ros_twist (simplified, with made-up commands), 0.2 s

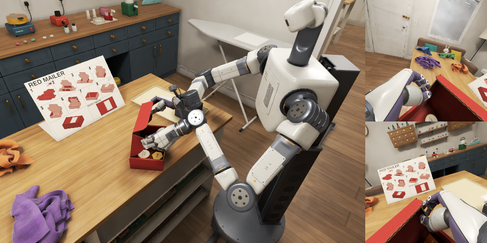R 623 -59 983, 73 28 -62, 38 -92 3, 8, tips 18 40 123, 25 67 127, 6 58 124, -10 43 56, -22 42 51. L 612 128 984, 70 -37 -61, -49 -87 -3, 0, tips 17 -46 123, 23 -64 126, 6 -59 123, -10 -43 56, -22 -42 51. Base. Camera 512 856 1683, -4 -77 -63, -100 1 5

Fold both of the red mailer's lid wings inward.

right_twist: {linear: {x: 0.001, y: -0.002, z: -0.001}, angular: {x: 0.00, y: 0.00, z: 0.00}}
right_gripper: {position: 0.000}
right_thumb: {thumb_x: 0.000, thumb_y: 0.000, thumb_z: 0.000}
right_index: {index_x: -0.003, index_y: -0.014, index_z: -0.004}
right_middle: {middle_x: 0.000, middle_y: 0.000, middle_z: 0.000}
right_ring: {ring_x: 0.000, ring_y: 0.000, ring_z: 0.000}
right_little: {little_x: 0.000, little_y: 0.000, little_z: 0.000}
left_twist: {linear: {x: 0.000, y: 0.000, z: 0.000}, angular: {x: 0.00, y: 0.00, z: -0.01}}
left_gripper: {position: 0.000}
left_thumb: {thumb_x: -0.006, thumb_y: 0.005, thumb_z: 0.000}
left_index: {index_x: 0.000, index_y: 0.000, index_z: 0.000}
left_middle: {middle_x: 0.000, middle_y: 0.000, middle_z: 0.000}
left_ring: {ring_x: 0.000, ring_y: 0.000, ring_z: 0.000}
left_little: {little_x: 0.000, little_y: 0.000, little_z: 0.000}
cmd_vel: {linear: {x: 0.000, y: 0.000}, angular: {z: 0.00}}
